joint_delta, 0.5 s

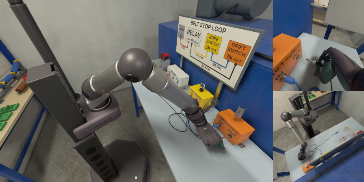R joints 69 57 31 94 71 -42 -25, 442 -481 35, 39 -14 -91, -34 -94 0, 2, tips 18 34 106, 18 57 108, 6 45 62, -10 43 56, -22 42 51. Torso joints 725. Base. Camera 1 -566 652, 37 69 -62, 83 -55 -11

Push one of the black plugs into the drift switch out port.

R460540501409573485404498t501507497i501494497m500500500r500500500l500500500 B500500500
